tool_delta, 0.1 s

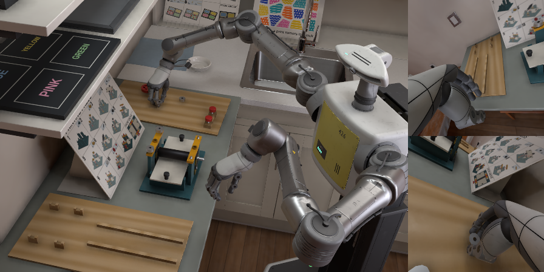R -120 1210 1842, 0 100 0, -59 0 -81, 19, tips 15 31 134, 26 67 135, 6 66 135, -11 44 64. L 119 1052 1135, 0 100 1, 96 0 29, 30, tips 15 -28 134, 25 -74 135, 7 -73 135, -11 -74 131. Base. Camera 1235, 4 60 80, 100 -6 0

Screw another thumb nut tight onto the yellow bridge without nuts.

R500501486500500500486t500508498i499497499m500498499r500501497 L500499500500500500499t500500500i499499500m500501500r500500500 B500500500
